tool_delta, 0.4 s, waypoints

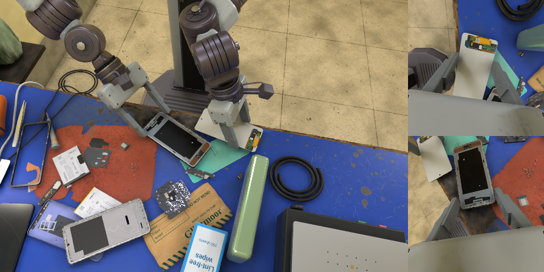R -106 586 358, 57 71 -41, -59 0 -81, 75. L 103 588 333, 32 93 -18, -42 -3 -91, 70. Camera 604, 2 88 48, 100 -3 0

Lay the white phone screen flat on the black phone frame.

R500499500500500500495 L482542474498500509494
